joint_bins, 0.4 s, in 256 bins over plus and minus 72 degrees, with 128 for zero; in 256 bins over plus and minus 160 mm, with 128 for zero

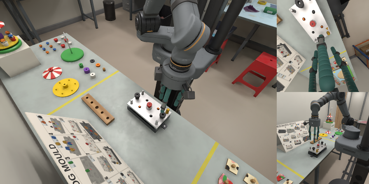R joints 58 -112 27 98 -18 64 116, 363 173 185, 1 1 -100, -98 -19 -1, 64. Torso joints 766. Base. Camera 694 293 657, -48 -41 -78, -67 74 3

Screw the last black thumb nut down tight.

128 128 127 128 128 129 128 139 128 128 128 128
